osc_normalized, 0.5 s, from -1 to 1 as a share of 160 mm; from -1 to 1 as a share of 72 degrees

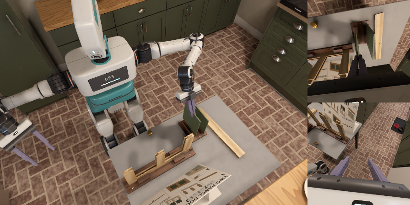R 372 -394 352, 49 24 -84, 42 -91 -2, 74. L 444 339 228, 44 4 -90, -3 100 3, 4. Base. Camera 848 -90 1171, -50 24 -83, 46 89 -2

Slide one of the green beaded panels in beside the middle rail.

[0.000, 0.000, 0.000, 0.000, 0.000, 0.000, -0.16, 0.051, -0.009, 0.097, 0.007, -0.007, -0.038, 0.99, 0.000, 0.000, 0.000]
